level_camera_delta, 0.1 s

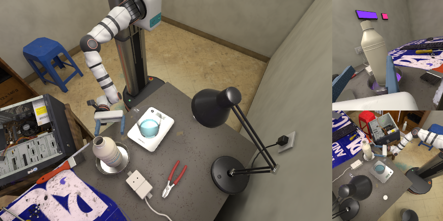R -262 635 273, 13 -22 -97, -99 0 -13, 96. Camera 1515, 4 84 53, 100 -5 0

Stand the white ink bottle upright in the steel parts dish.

R497489515489501499500
